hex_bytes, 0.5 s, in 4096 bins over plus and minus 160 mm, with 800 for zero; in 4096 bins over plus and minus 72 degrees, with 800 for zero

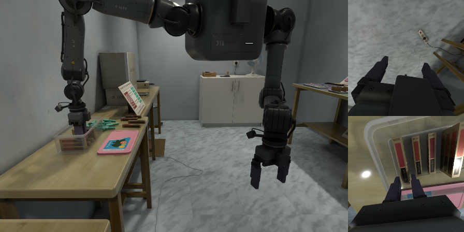R -419 342 819, 0 100 0, -5 0 100, 29. L 303 394 554, 0 100 0, -96 0 -28, 94. Base. Camera 408, 0 29 96, 100 1 0

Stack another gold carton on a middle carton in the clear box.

7FE80472A800800800BB8800800800800800800000800800800
